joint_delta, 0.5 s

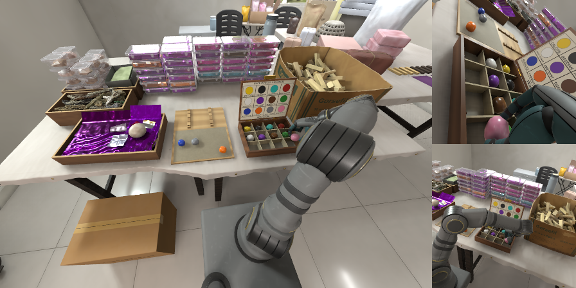R joints 37 16 -19 93 42 82 -110, 370 -242 70, 0 1 -100, 72 70 0, 17, tips 13 19 105, 13 60 105, 5 38 53. Torso joints 309. Base. Camera 14 148 526, 62 -9 -78, -14 -99 0

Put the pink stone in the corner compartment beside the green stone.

R501511503532507467473484t501507498i501493499m500500500
